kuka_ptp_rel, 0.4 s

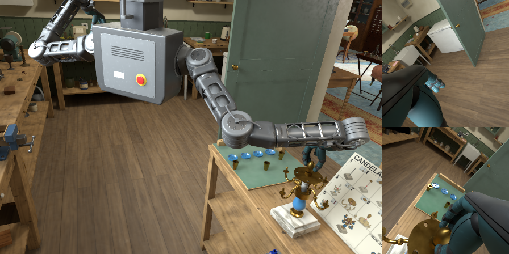R joints -55 38 86 74 96 -109 -100, 19 -729 288, 0 0 -100, 76 66 0, 28, tips 15 25 124, 24 68 125, 6 68 126, -10 40 66. L joints -35 69 84 123 90 -102 13, 325 501 572, 0 0 -100, -100 0 0, 96, tips 15 12 123, 21 -106 124, 4 -106 125, -13 -107 122. Torso joints 562. Base. Camera -964 -666 861, 81 36 -46, 43 -90 6

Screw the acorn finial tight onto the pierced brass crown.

R: PTP_REL {A1 2.88, A2 -8.58, A3 3.50, A4 9.79, A5 -3.70, A6 11.09, A7 22.56}
R: GRIP(23.2)
R: SET_thumb({thumb_x 0.1, thumb_y 3.9, thumb_z 0.5})
R: SET_index({index_x 0.2, index_y 2.9, index_z 0.2})
R: SET_middle({middle_x 0.0, middle_y 4.8, middle_z 0.4})
L: PTP_REL {A1 0.01, A2 0.02, A3 0.01, A4 -0.05, A5 -0.01, A6 -0.02, A7 -0.04}
